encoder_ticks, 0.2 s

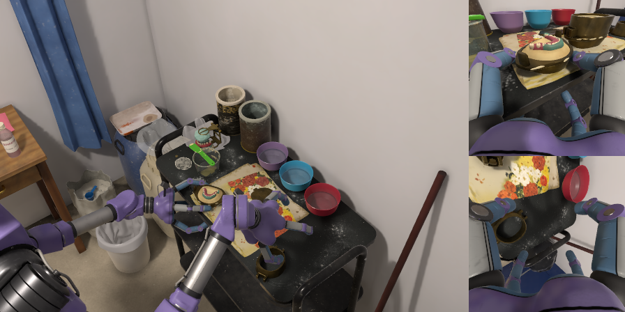R joints 16 12 106 39 -104 99, 686 -348 946, 59 -10 -80, 32 -88 34, 152, tips 0 -90 179, 81 0 179, 0 82 179, -83 0 179. L joints 10 -7 64 99 -46 43, 696 8 767, 71 -68 -17, -40 -60 69, 111, tips 0 69 179, 68 -2 179, 0 -62 178, -62 0 178. Camera -30 -912 2176, 49 51 -71, 67 -74 -6
2235,2189,3253,2487,866,3173,152,0,-90,179,81,0,179,0,82,179,-83,0,179,2158,1970,2774,3174,1520,2541,111,0,69,179,68,-2,179,0,-62,178,-62,0,178

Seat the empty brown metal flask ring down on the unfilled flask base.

2269,2179,3219,2535,769,3018,135,0,-81,179,73,0,179,0,72,179,-71,0,179,2158,1971,2773,3174,1519,2545,108,0,66,179,63,0,179,0,-61,178,-61,0,178
